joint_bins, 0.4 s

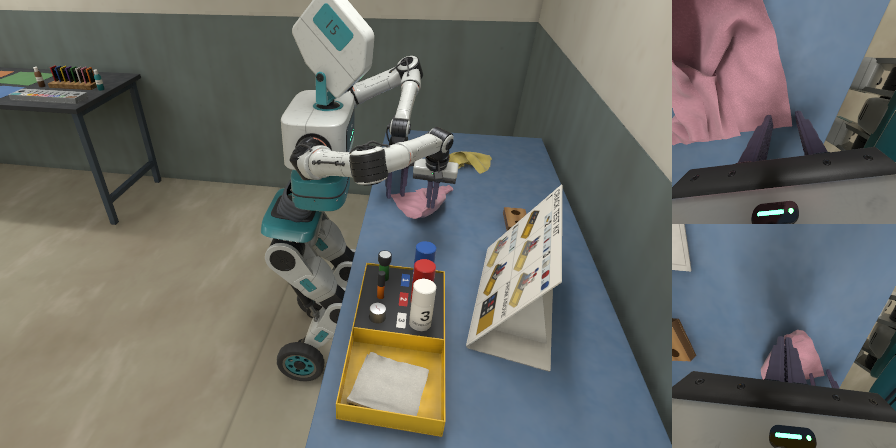R joints 121 46 -114 109 -63 71 -29, 430 -151 92, 1 24 -97, -99 11 2, 2. L joints 115 14 -110 120 -74 67 30, 311 22 18, 0 0 -100, -92 -38 0, 42. Torso joints 280. Base. Camera 331 -1447 888, -14 81 -57, 99 16 -1

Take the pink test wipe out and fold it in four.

128 128 128 128 128 128 128 7 126 127 126 128 125 126 129 84 128 128 128 128
